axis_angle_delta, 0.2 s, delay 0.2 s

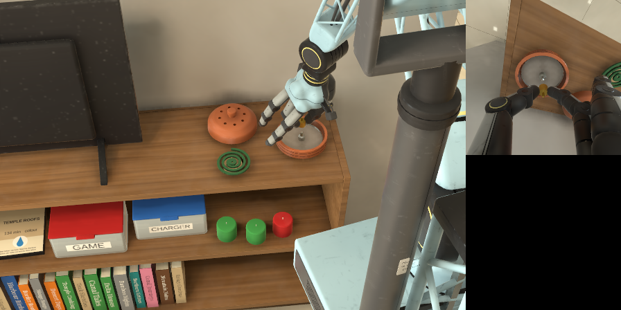R 696 0 84, 22 4 -98, -10 99 2, 12, tips 0 -19 175, 30 103 173, 0 17 178, -30 94 176. Base. Camera -493 528 1358, 65 -19 -73, -30 -95 -2

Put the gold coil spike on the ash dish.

position: 0.0 0.0 -0.9; rotation: 0.33 -0.94 -0.01 0.9; gripper: 0.0; thumb: 0.0 0.9 -0.3; index: 0.0 0.5 -0.3; middle: 0.0 -1.4 -0.5; ring: 0.0 0.0 0.0
base: 0.0 0.0 0.0
